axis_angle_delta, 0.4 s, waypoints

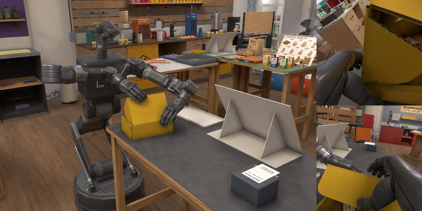R 509 26 187, 36 53 -77, 93 -13 34, 67, tips 15 5 124, 21 87 126, 4 87 125, -12 87 122, -28 90 109. L 610 119 61, -9 -25 -96, -33 92 -21, 85, tips 15 3 124, 21 -97 125, 4 -97 125, -13 -98 122, -27 -96 106. Base. Camera 1794 -678 643, -80 50 -32, 53 84 -2

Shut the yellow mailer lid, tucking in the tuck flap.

right position: 1.2 -0.2 -3.3; rotation: 0.15 0.99 0.00 14.4; gripper: 6.6; thumb: -0.2 0.1 0.0; index: 0.0 0.0 0.0; middle: 0.0 0.1 0.0; ring: 0.0 0.0 0.0
left position: 0.0 0.0 0.0; gripper: 8.5; thumb: 0.0 0.0 0.0; index: 0.0 0.0 0.0; middle: 0.0 0.0 0.0; ring: 0.0 0.0 0.0; little: 0.0 -0.1 -0.1
base: 0.0 0.0 0.0
